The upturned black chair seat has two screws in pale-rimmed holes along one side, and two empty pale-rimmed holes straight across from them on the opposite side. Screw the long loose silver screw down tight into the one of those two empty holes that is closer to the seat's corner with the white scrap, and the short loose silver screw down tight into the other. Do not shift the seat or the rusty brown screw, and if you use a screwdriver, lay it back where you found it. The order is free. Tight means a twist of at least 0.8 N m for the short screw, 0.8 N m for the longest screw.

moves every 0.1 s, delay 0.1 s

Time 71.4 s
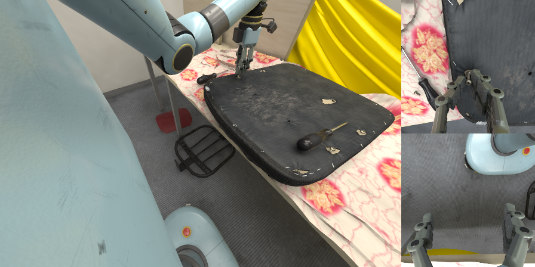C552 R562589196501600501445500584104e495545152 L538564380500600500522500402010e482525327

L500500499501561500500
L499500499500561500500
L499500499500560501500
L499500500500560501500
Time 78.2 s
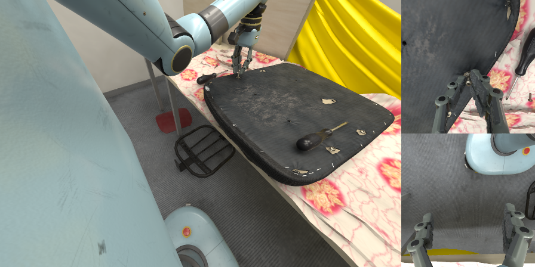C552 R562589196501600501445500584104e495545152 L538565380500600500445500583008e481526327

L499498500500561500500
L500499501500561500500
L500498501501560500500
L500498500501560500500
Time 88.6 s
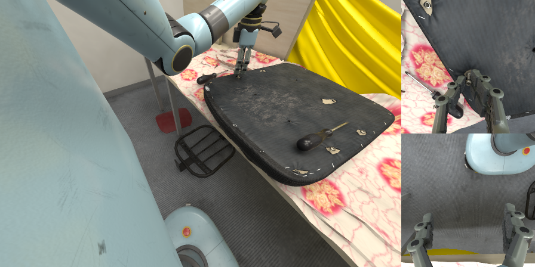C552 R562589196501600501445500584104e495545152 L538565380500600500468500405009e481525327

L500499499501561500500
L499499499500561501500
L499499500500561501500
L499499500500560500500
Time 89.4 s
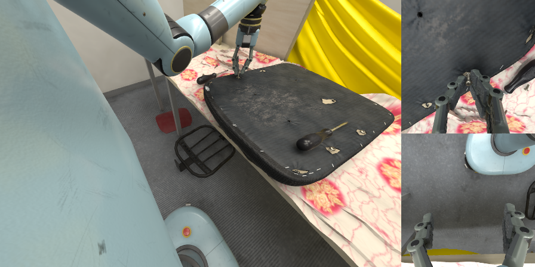C552 R562589196501600501445500584104e495545152 L538565380500600501414500552009e481526327

L499499500500560500500
L499499500501561500500
L499499500501561500500
L500499500501560501500
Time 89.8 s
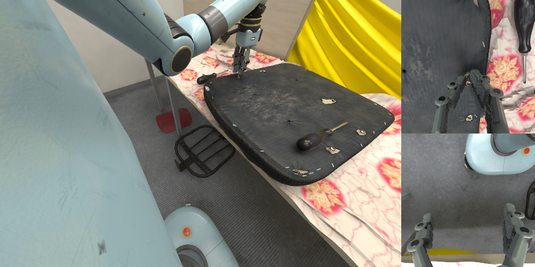C552 R562589196501600501445500584104e495545152 L538565380501600500475500597009e481526327

L500498501501560500500
L500498500500561500500
L499499500501561500500
L500499500501561500500
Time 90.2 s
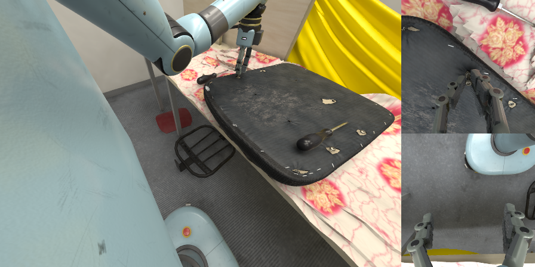C552 R562589196501600501445500584104e495545152 L538565380500600499568500573008e481526327

L500498500501561500500
L500498500500560500500
L500499500500560500500
L500499500501561500500
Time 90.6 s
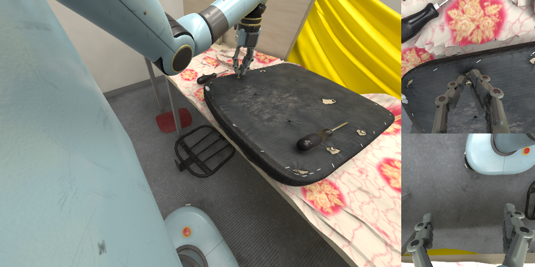C552 R562589196501600501445500584104e495545152 L538565380500600499600500493008e481525327

L500499500501557500500
L500499500500536500500
L500498499500513500500
L500498499500502500500
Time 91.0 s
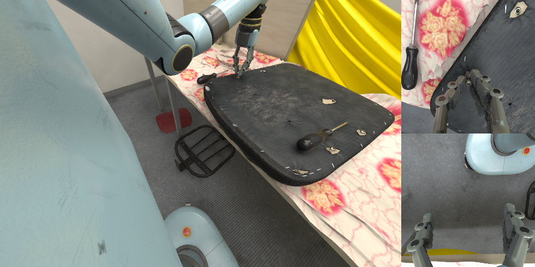C552 R562589196501600501445500584104e495545152 L538565380500600500582500442008e481525327

hold
L500499500500496500509
L500499500500475500500
L500499499500453500500
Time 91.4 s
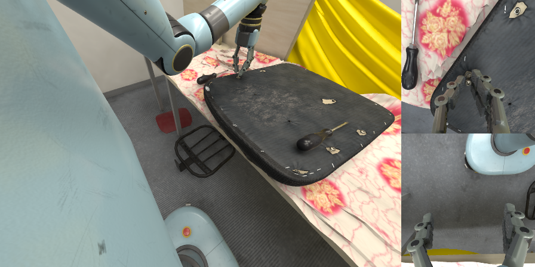C552 R562589196501600501445500584104e495545152 L538565380500600500589500455017e482525327

L500500499500442500500
L499500500500440500500
L499500500499439499500
L500499500499439499500
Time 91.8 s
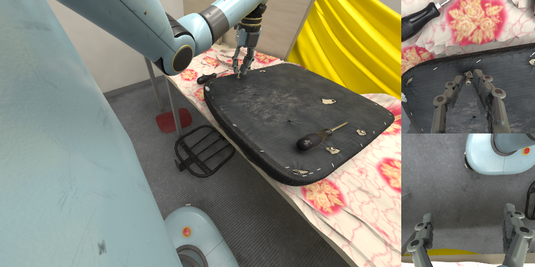C552 R562589196501600501445500584104e495545152 L538565380500600500592500539017e481525327

L500499500500439500500
L500499500500440500500
L500500499499440500500
L500500500499439500500
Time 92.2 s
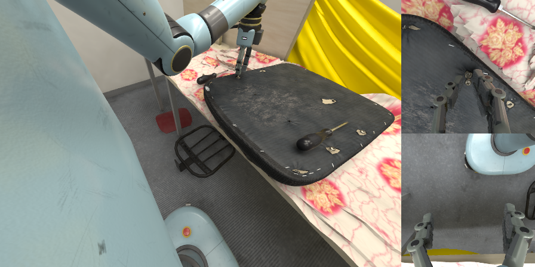C552 R562589196501600501445500584104e495545152 L538565380501600500538500592017e481526327

L500500500500439500500
L500499500500440500500
L500499499500440500500
L500499500499439500500
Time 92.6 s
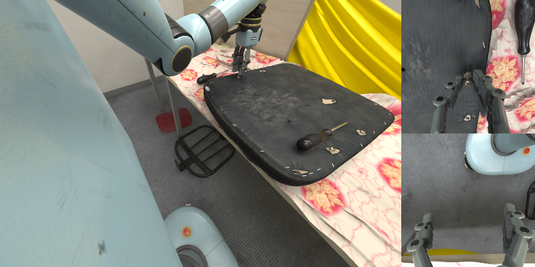C552 R562589196501600501445500584104e495545152 L538565380500600501443500582017e481526327

L500500500499439499500
L500500500500440499500
L499500500500440500500
L500499500500439500500
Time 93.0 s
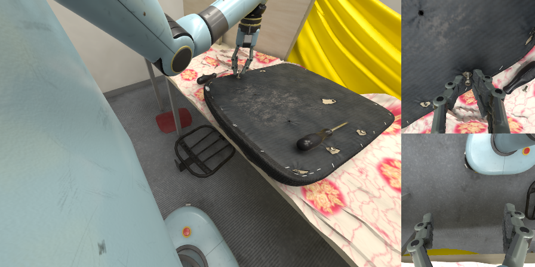C552 R562589196501600501445500584104e495545152 L538565380500600501400500507017e481526327

L500499500500439500500
L500500500499440500500
L500500500499440499500
L500499500500439500500
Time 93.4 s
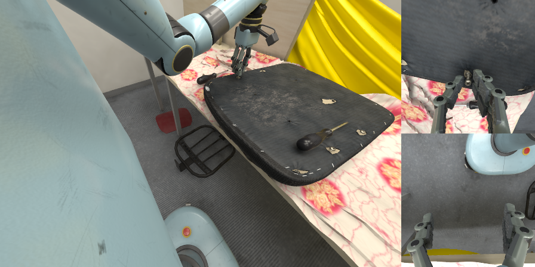C552 R562589196501600501445500584104e495545152 L538565380500600500424500435017e481525327

L499500500500439500500
L500500499500440500500
L499500500500440500500
L500499500500447500491
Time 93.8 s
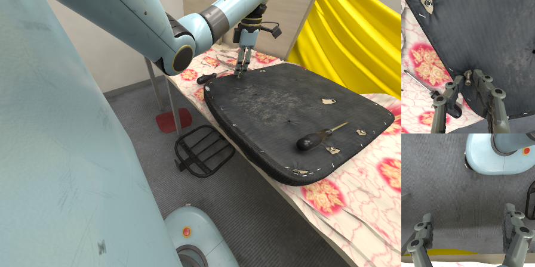C552 R562589196501600501445500584104e495545152 L538565380499600500514500401017e482525327

L500499500500488500500
L500500499500534500500
L500500500500557500500
L500500499500561500500
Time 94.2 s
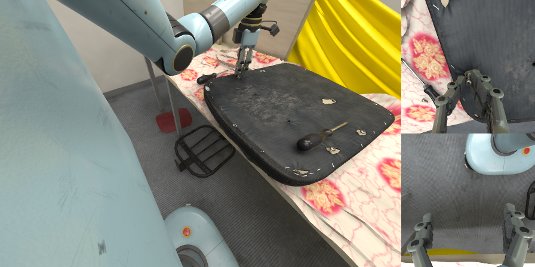C552 R562589196501600501445500584104e495545152 L538565380499600500490500401009e482525327

L499499499500560500500
L499499499500560500500
L499499500500561500500
L499499500501561500500
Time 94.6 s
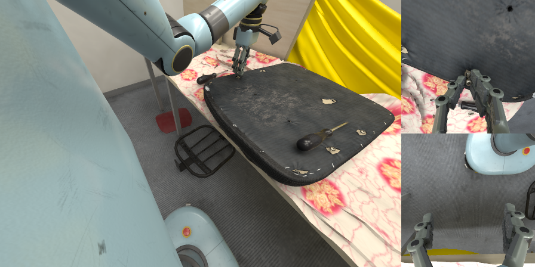C552 R562589196501600501445500584104e495545152 L538565380500600500416500446009e481526327

L499499500501561500500
L499499500500561501500
L499499500500560501500
L499499500501560500500
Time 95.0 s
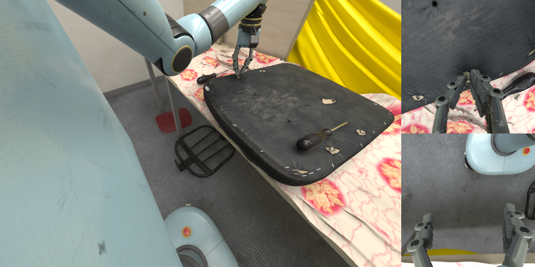C552 R562589196501600501445500584104e495545152 L538565380500600500405500531009e481526327

L499499500501561500500
L499499500500561500500
L499499500500560501500
L499499500501560500500
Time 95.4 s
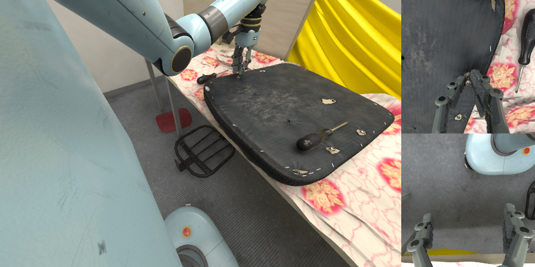C552 R562589196501600501445500584104e495545152 L538565380500600500464500593009e481526327

L500499500501561500500
L500499501501561500500
L500499501501560500500
L500499500501560500500
